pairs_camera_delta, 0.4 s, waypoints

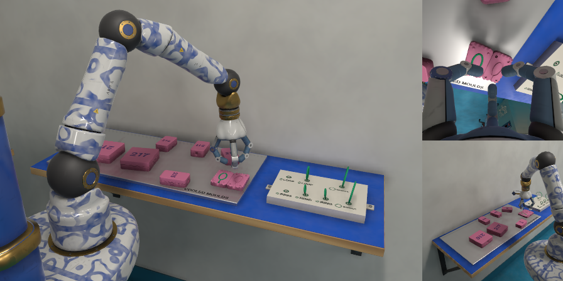R 67 72 1160, 9 93 35, 89 8 -45, 36, tips 0 -26 133, 22 13 133, -23 12 133. Base. Camera 584, 0 -92 -40

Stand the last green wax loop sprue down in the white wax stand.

position x=-11 y=+2 z=+7 rotation rx=+3.8 ry=+35.8 rz=+16.5 grip=+1 thumb thumb_x=+0 thumb_y=+0 thumb_z=+0 index index_x=+1 index_y=+0 index_z=+0 middle middle_x=+0 middle_y=+0 middle_z=+0 | base forward=+0 left=+0 turn_left=+0.0
